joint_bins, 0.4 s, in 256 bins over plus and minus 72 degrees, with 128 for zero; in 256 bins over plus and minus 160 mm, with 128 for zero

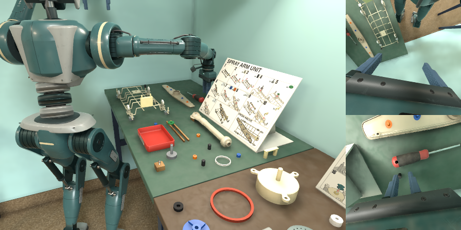R joints 88 81 -103 71 -85 76 -134, 403 -604 58, 0 0 -100, 84 54 0, 26. L joints 141 3 -93 66 -42 110 -109, 351 -27 493, 0 2 -100, -1 100 2, 110. Torso joints 390. Base. Camera -817 -623 466, 89 16 -42, 17 -98 0

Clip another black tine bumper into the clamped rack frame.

124 127 128 120 131 125 121 60 128 128 128 128 128 128 128 255 128 128 128 128
